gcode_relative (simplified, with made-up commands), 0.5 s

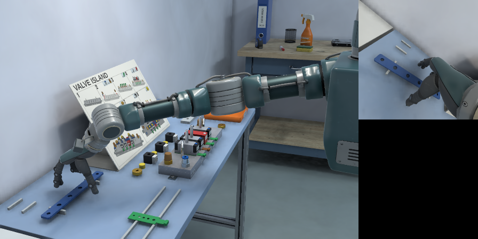R 720 164 33, 1 0 -100, 99 10 1, 96, tips 15 -12 123, 24 105 124, 6 105 126, -10 40 66, -21 39 60. Base. Camera 51 859 556, 42 -84 -34, -89 -45 -1

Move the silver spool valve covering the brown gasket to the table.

G91 G1 X-14.3 Y-29.7 Z20.0 A0.0 B0.0 C0.0 S90.6
M100 (thumb) -0.3 6.4 1.2
M100 (index) -0.5 -7.5 1.5
M100 (middle) 0.3 -5.8 0.0
